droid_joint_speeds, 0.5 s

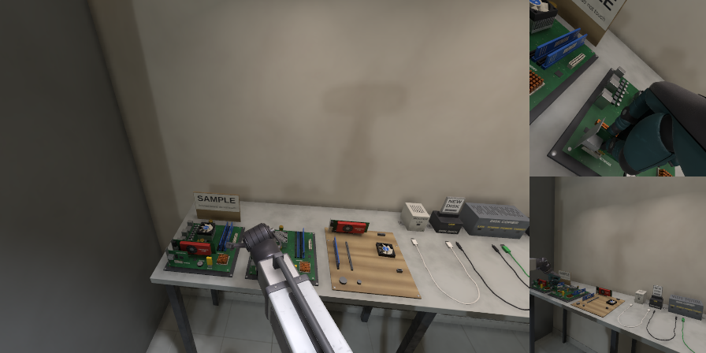R joints -22 90 54 -19 -58 33, 658 200 80, 0 0 -100, 99 -11 0, 0, tips 15 43 121, 24 52 120, 6 53 122, -8 29 65, -17 31 57. Torso joints 635. Base. Camera 44 173 782, 85 1 -52, 2 -100 0

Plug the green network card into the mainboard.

[0.02, 0.00, 0.001, 0.05, 0.00, -0.02, 1.00, -0.001, -0.002, 0.002, 0.000, 0.000, 0.000, 0.000, 0.000, 0.000, 0.000, 0.000, 0.000, 0.000, 0.000, 0.000, 0.000, 0.000, 0.000, 0.000]
